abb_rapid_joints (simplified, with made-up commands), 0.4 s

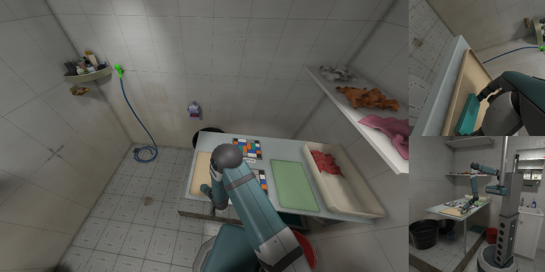R joints -56 66 124 -55 -39, 317 359 879, 45 -2 -89, 7 100 1, 43, tips 15 7 124, 15 87 125, 7 44 66. Torso joints 840. Base. Camera 8 213 1790, 58 34 -74, 50 -86 0
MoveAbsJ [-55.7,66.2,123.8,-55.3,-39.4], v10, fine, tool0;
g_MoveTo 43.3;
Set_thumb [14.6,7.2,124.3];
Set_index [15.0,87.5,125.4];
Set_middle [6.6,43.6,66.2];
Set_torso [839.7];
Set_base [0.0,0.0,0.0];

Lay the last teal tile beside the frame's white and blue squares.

MoveAbsJ [-54.4,64.3,122.6,-48.4,-27.2], v80, fine, tool0;
g_MoveTo 28.4;
Set_thumb [15.1,13.9,124.3];
Set_index [15.3,81.7,125.5];
Set_middle [6.5,43.5,66.5];
